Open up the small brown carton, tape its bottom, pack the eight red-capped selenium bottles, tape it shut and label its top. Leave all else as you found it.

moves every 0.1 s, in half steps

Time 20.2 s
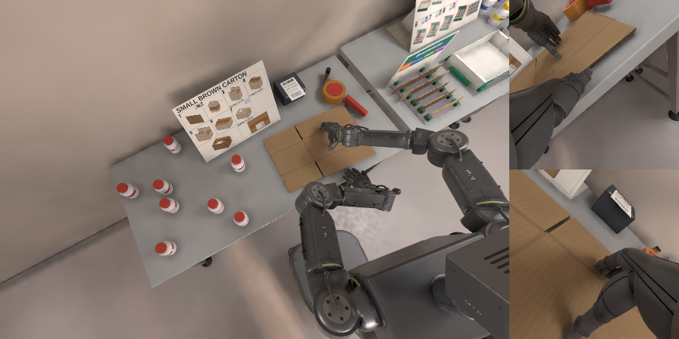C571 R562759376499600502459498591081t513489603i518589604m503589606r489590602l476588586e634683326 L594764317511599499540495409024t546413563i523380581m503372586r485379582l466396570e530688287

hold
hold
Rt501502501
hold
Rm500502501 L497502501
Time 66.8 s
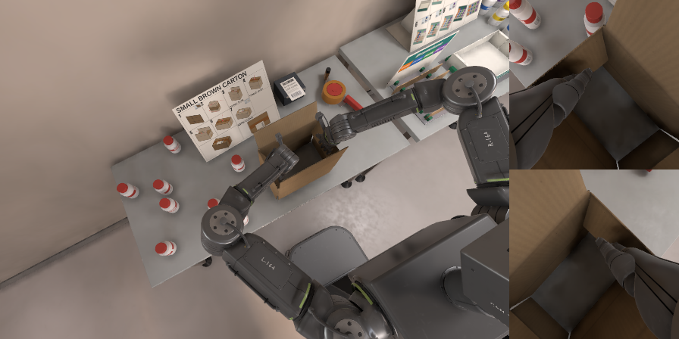C571 R534715343430567477554572543024t547587563i523620581m503628587r485622581l467603572e615629339 L516715333559567545566428520024t546413563i523379581m502374589r485379582l466397571e469639261

R484452484483494532500m501504495r500500499 L522452505517506468500m500494492
R485434485479492539500r500500499 L520434504521508461500i500500499
R487418486478490540500m501504495r500501499 L519420503522508460500e468502451
R496408491478492540500m501503495 L512408500521508461500i500500499m501497496e469498449
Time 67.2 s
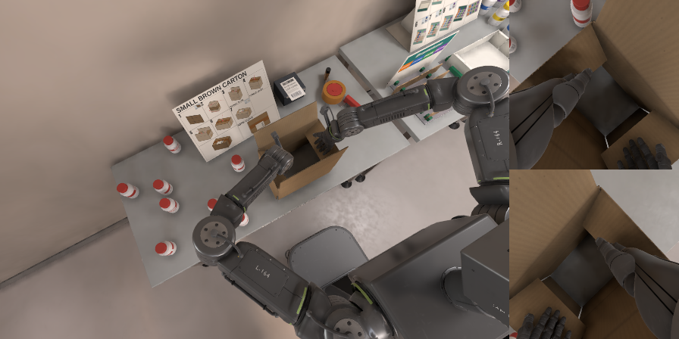C571 R531705340420550468539585537025t547587563i523620581m504630584r485622581l467603572e623631340 L519705334572550548552415511025t546413563i523379581m503370584r485378582l466397571e465639255

R505400496481492540500r500500501 L500400496520508463500i500500501m501497496e469496444
R516398504485494533500e555504496 L490398490517508468500i500500501m501499499e471492441
R523394508487494527500m499501499e574498490 L479394484516506475500e472488443
R525384509489494519500m499501499r500500499e563490489 L479386484513504480500i500500499m500502504e479480447
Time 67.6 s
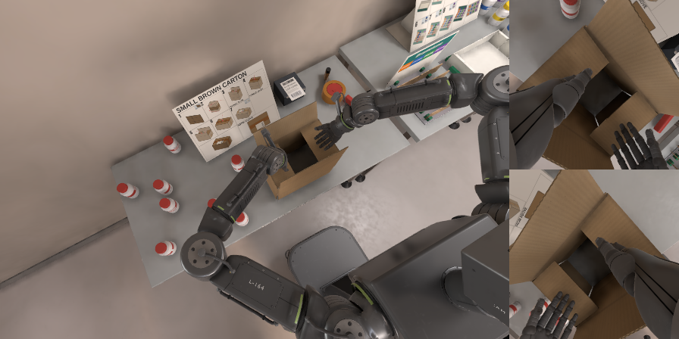C571 R533690341414534462523592530025t547587563i523620581m504630584r485622582l467603572e635630339 L518689333580534549538407502026t546413563i523379581m504368582r485378582l466397571e461638246

R521376507490496518500e554482489 L483374486511504483500i500499498m500503504e486472458
R518368505492496514500r500501498 L486368488508504486500
R514372503493496512500r500501499 L490370490507504488500i500499499
R511404501r500502498 L493404492
